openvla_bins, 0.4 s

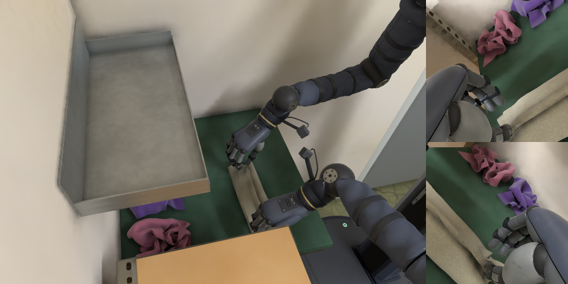R 91 63 942, -13 70 70, -84 30 -46, 17, tips 15 31 124, 22 64 125, 3 62 125, -13 64 121, -28 65 109. L 136 210 818, -15 67 73, 96 -8 27, 26, tips 15 -25 124, 21 -67 125, 4 -67 125, -13 -64 122, -28 -68 109. Camera 818, -1 -64 -76

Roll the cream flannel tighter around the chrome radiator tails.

119 126 122 133 135 123 123 127 131 127 128 134 128 129 138 128 128 138 128 128 139 128 119 126 122 131 135 122 122 128 134 128 128 122 128 128 120 128 128 120 128 128 121 128
